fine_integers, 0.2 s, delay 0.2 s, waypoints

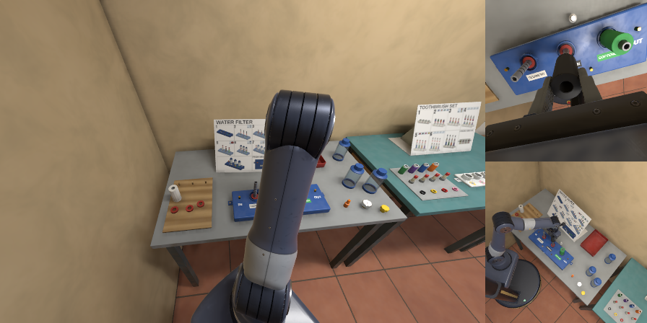R 316 -372 203, 0 0 -100, -54 -84 0, 38. Base. Camera 6 100 731, 58 -46 -67, -63 -78 0
31574,-37193,20345,-30135,8797,49,3799,0,0,0

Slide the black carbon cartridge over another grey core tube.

31647,-37169,15730,-30217,8417,-10,0,3,-18,0
